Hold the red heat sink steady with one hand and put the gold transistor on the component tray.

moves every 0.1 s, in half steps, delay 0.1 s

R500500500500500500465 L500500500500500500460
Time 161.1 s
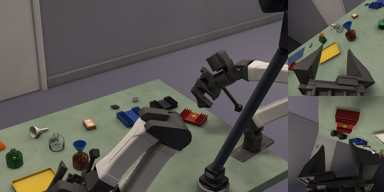C530 R559728636444561556457536417075 L448728527459530586575565514075

R501500498494502500500 L498500506494506507460
R500498494483506502500 L495498513487514519464
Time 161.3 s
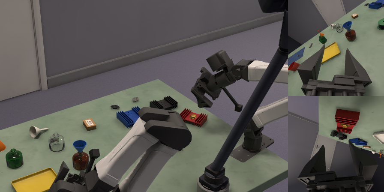C530 R559728637444561556457536417050 L448728527459530586575565514041

R502496492471510501500 L497496526480524528500
R505490495463516501500 L500490539476536537500
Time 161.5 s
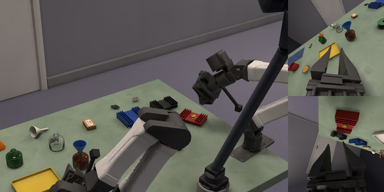C530 R559729637445563555456534417040 L448728528462530587574566510028

R506484502458522502500 L506488547475542541500
R508484502454524501500 L509488552477544541500
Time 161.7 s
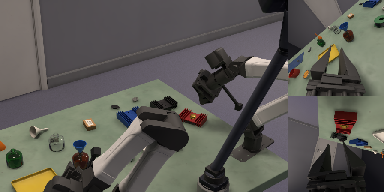C530 R559727638447567552452528417040 L449727532468531590569572499028

R508490500453526498500 L515492554479544540500
R511494499453526498500 L519494555480544538500
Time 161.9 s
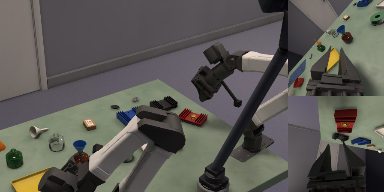C530 R560726639451572549447521418040 L450726536476532592562578489028

R509494498452526500500 L520494557482544539500
R511494497454528501500 L520494557482544539500
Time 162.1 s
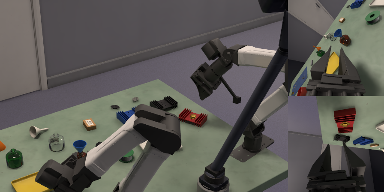C530 R560726640454577546443514419040 L452725540483533593554582480028

R509494496454528501500 L522494559484544539500
R507494496454528502500 L524496560484544537500
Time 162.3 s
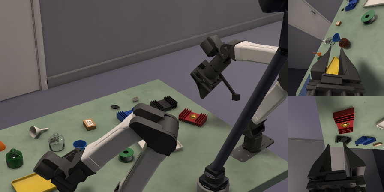C530 R561726641458581541437507422040 L454724544491535593544585472028

R505494495454530502500 L525498562486544538500
R505494495454530502500 L527498563486544538500
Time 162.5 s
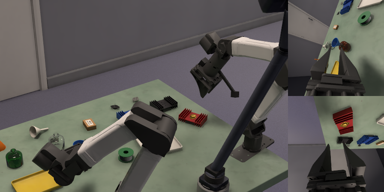C530 R562726642460584537433500426040 L457724549499537593534588466028

R505494495454530502500 L533500562487544536500
R503494495454530502500 L538504560485544533500
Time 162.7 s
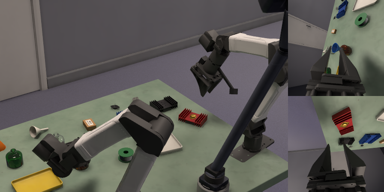C530 R562726643462587533429496430040 L459723552504538592526589462028

R503494495456532503500 L542506561485544533500
R503494497456532503500 L544508563487544534500
